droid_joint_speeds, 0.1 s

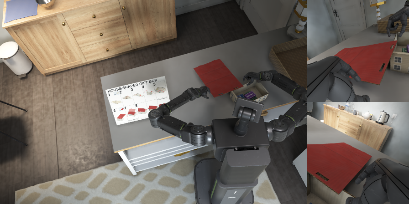R joints 73 55 -87 88 105 -36 0, 573 -187 848, -13 40 -91, 89 45 7, 18, tips 13 18 105, 13 61 106, 5 36 62, -8 34 56, -18 33 50. L joints 60 56 -77 115 60 -37 53, 489 88 849, -11 -48 -87, -94 33 -7, 18, tips 12 -18 105, 13 -61 105, 5 -36 62, -8 -33 56, -18 -33 50. Torso joints 649. Base. Camera -514 307 2518, 50 9 -86, -2 -99 -12

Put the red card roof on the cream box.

[-0.14, -0.07, 0.02, -0.11, 0.02, 0.09, -0.12, 0.78, 0.000, 0.000, 0.000, 0.000, 0.000, 0.000, 0.000, 0.000, 0.000, 0.000, 0.000, 0.000, 0.000, 0.000, 0.000, -0.12, -0.08, -0.03, -0.13, -0.12, 0.11, -0.02, 0.78, 0.000, 0.000, 0.000, 0.000, 0.000, 0.000, 0.000, 0.000, 0.000, 0.000, 0.000, 0.000, 0.000, 0.000, 0.000, 0.000, 0.000, 0.000, 0.00]
